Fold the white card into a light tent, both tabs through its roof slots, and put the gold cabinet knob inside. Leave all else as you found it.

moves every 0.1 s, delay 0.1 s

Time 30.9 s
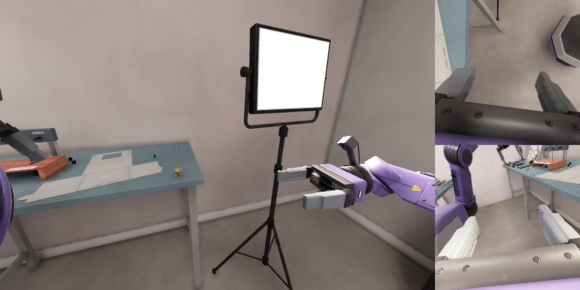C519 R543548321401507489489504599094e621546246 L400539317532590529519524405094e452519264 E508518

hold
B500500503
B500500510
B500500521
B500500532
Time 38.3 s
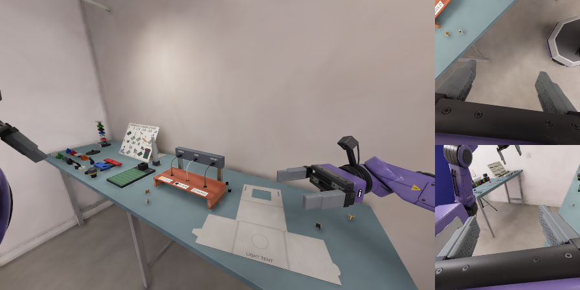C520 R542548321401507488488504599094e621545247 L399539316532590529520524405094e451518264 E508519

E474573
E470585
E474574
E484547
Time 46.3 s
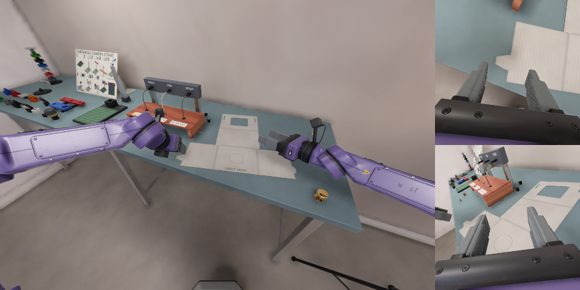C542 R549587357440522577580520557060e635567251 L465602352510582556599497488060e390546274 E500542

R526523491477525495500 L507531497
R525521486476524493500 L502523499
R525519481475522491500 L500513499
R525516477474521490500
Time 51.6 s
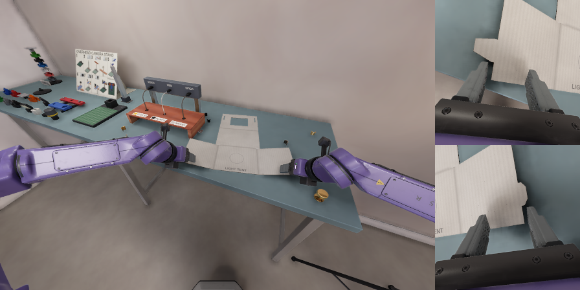C542 R570610337491580559597521487060e636567246 L472610351525580555597479487060e389553275 E500542

R488473502 L513473498
R483471503500500502500 L517471497
R479472503 L522471497
R475475504500499500500 L526474496500501500500
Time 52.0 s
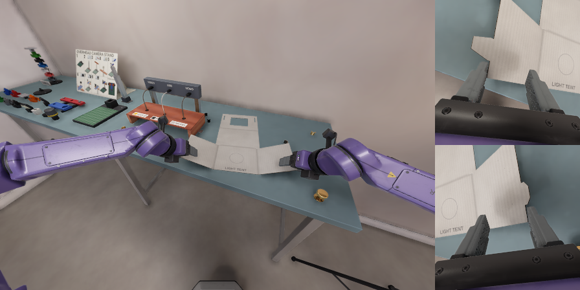C542 R567600338489579560596525486061e635560249 L475600351527579555596476487061e390549276 E500542

R471478505499499498500 L530478496500501502500
R468483505498499494500 L533483495500501506500
R467486507498500491500 L534486497500500509500
R467486505498500488500 L533486496501500512500
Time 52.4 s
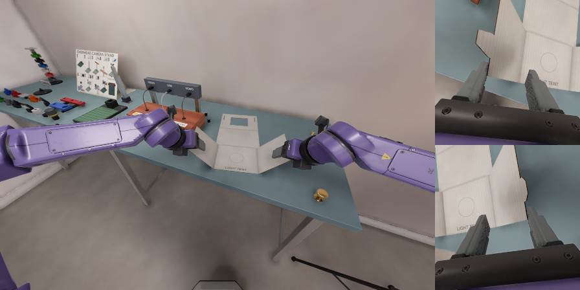C542 R557592339493581559597519486060e627546257 L485592349523580555597481487060e400541280 E500542

R467488504498500487500 L533488494502500513500
R470491503498500488500 L530491494502500512500
R474494504499499490500 L525494496502500510500
R483497503 L516497498
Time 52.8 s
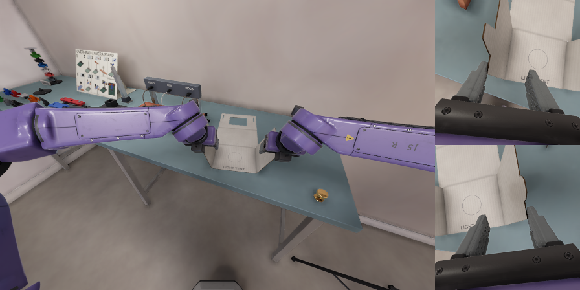C542 R546588340505582557599504486060e613532267 L496588348511582556599496487060e415533284 E500542

L507498499501501503500
R498499500500500500500
hold
L500500500
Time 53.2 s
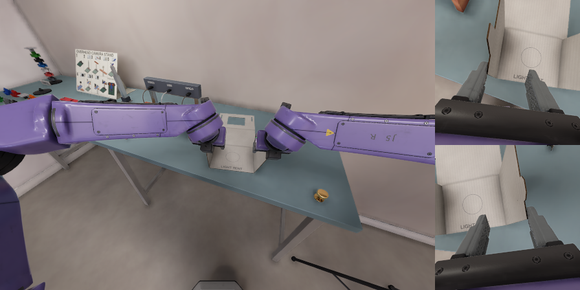C542 R543587341508582557599500486060e611531268 L499587347508582557599500486060e417532284 E500542

hold
hold
L496500501
L491500501
L488500502
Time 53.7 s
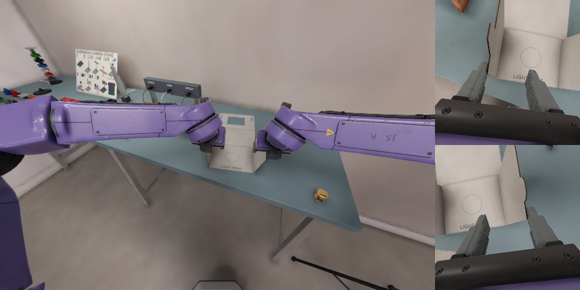C542 R543587341508582557599500486060e611531268 L498587347508582557599500486060e416532284 E500542

L488500501500500500460
L491500501500500500460
L496499500500500500460
L499499500500500500477
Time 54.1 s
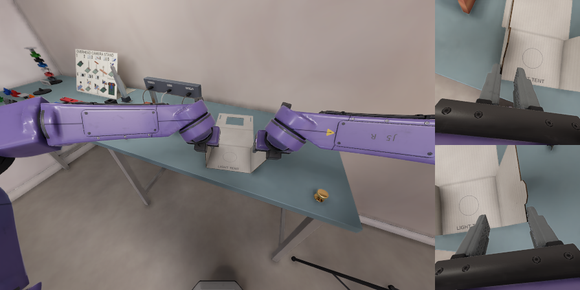C542 R543587341508582557599500486060e611531268 L494587348508582557599500486014e413533283 E500542

L500500500
hold
R500499500
R501496499
R503491499500501502500
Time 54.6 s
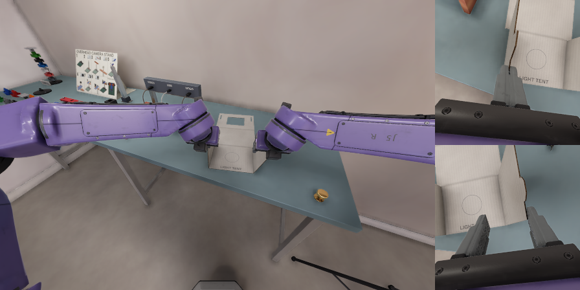C542 R543587341508582557599500486060e611531268 L494587348508582557599500486001e413533283 E500542

R505484500501504506500
R507478502501507511500
R509472508501511518500
R511468515501515526500
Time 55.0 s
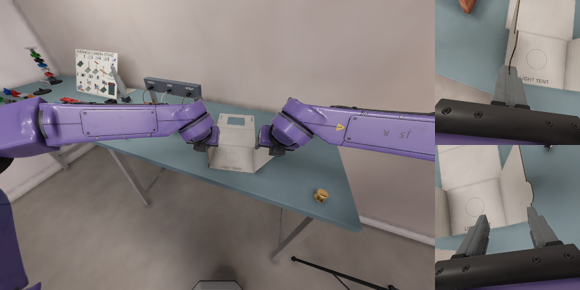C542 R545581341504582557598509481060e615533265 L494587348508582557599500486001e413533283 E500542

R512468524501519533500
R512471531499521537500
R511476537496522540500
R510480540494523541480
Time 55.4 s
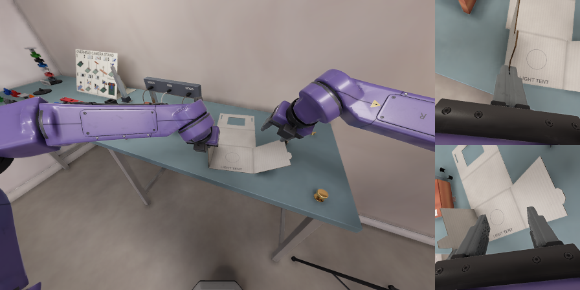C542 R549571350485580558580544460060e621540264 L494587348508582557599500486001e413533283 E500542

R508484541492522542500
R507487542491522542500
R507489541490521542500
R507491540488520542500
